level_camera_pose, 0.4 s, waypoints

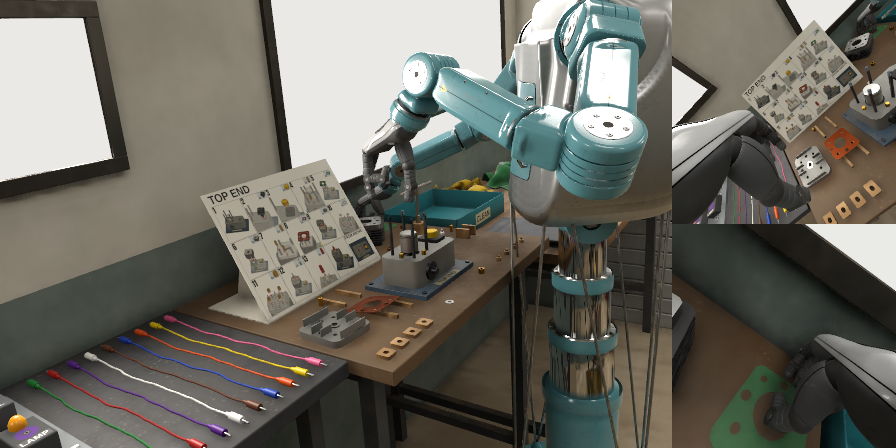R 52 502 1756, -10 98 -14, -79 1 61, 13, tips 17 27 106, 17 66 108, 6 43 74. L 70 224 993, 0 100 0, 79 0 -62, 40, tips 15 -9 125, 15 -84 125, 6 -43 74. Base. Camera 498, -3 26 96, 99 10 0
R513625689490598486421501561013t500500500i500500500m500500500 L518556498500600500579500438040t500500500i500500500m500500500 B500500500

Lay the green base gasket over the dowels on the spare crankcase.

R513626689490598486421500561006t501503500i500494500 Lm500500499
